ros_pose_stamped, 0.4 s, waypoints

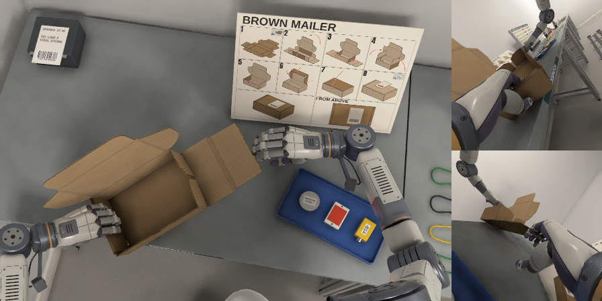R 476 -191 80, 19 74 -64, 16 62 77, 57, tips 15 11 125, 21 82 126, 4 83 125, -13 83 122, -28 85 109. L 432 213 31, 5 -55 -84, 2 84 -55, 3, tips 18 -41 122, 22 -59 126, 4 -57 124, -12 -55 122, -27 -56 109. Camera 129 4 1245, 32 -9 -94, -29 -96 -1
right_pose: {position: {x: 0.4764, y: -0.1914, z: 0.0804}, orientation: {x: 0.115, y: 0.899, z: 0.421, w: 0.050}}
right_gripper: {position: 0.0567}
right_thumb: {thumb_x: 0.0150, thumb_y: 0.0110, thumb_z: 0.1246}
right_index: {index_x: 0.0213, index_y: 0.0824, index_z: 0.1255}
right_middle: {middle_x: 0.0044, middle_y: 0.0831, middle_z: 0.1253}
right_ring: {ring_x: -0.0126, ring_y: 0.0835, ring_z: 0.1216}
right_little: {little_x: -0.0278, little_y: 0.0849, little_z: 0.1091}
left_pose: {position: {x: 0.4322, y: 0.2129, z: 0.0313}, orientation: {x: 0.001, y: 0.958, z: -0.285, w: 0.029}}
left_gripper: {position: 0.0025}
left_thumb: {thumb_x: 0.0179, thumb_y: -0.0409, thumb_z: 0.1219}
left_index: {index_x: 0.0220, index_y: -0.0594, index_z: 0.1258}
left_middle: {middle_x: 0.0039, middle_y: -0.0574, middle_z: 0.1242}
left_ring: {ring_x: -0.0123, ring_y: -0.0550, ring_z: 0.1223}
left_little: {little_x: -0.0271, little_y: -0.0558, little_z: 0.1092}

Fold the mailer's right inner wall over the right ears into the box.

right_pose: {position: {x: 0.4735, y: -0.1601, z: 0.1099}, orientation: {x: 0.097, y: 0.894, z: 0.436, w: 0.041}}
right_gripper: {position: 0.0575}
right_thumb: {thumb_x: 0.0144, thumb_y: 0.0110, thumb_z: 0.1248}
right_index: {index_x: 0.0213, index_y: 0.0828, index_z: 0.1255}
right_middle: {middle_x: 0.0044, middle_y: 0.0833, middle_z: 0.1253}
right_ring: {ring_x: -0.0126, ring_y: 0.0833, ring_z: 0.1216}
right_little: {little_x: -0.0278, little_y: 0.0850, little_z: 0.1091}
left_pose: {position: {x: 0.4315, y: 0.2104, z: 0.0235}, orientation: {x: -0.004, y: 0.981, z: -0.195, w: 0.009}}
left_gripper: {position: 0.0000}
left_thumb: {thumb_x: 0.0199, thumb_y: -0.0678, thumb_z: 0.1082}
left_index: {index_x: 0.0199, index_y: -0.0386, index_z: 0.1173}
left_middle: {middle_x: 0.0044, middle_y: -0.0497, middle_z: 0.1208}
left_ring: {ring_x: -0.0116, ring_y: -0.0491, ring_z: 0.1199}
left_little: {little_x: -0.0269, little_y: -0.0539, little_z: 0.1084}
